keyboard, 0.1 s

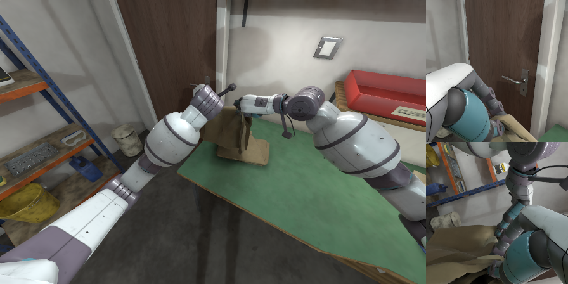R 129 359 531, -14 71 69, -94 -32 14, 0, tips 24 48 153, 30 69 156, 5 66 154. L -11 360 611, 28 78 56, 62 30 -73, 0, tips 19 -49 152, 31 -65 155, 4 -64 155. Base. Head 6 46. Camera 1468, 0 72 70, 100 0 0

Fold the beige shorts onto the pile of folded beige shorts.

R> d8 w10 i1 L> d6 w7 i1 q1
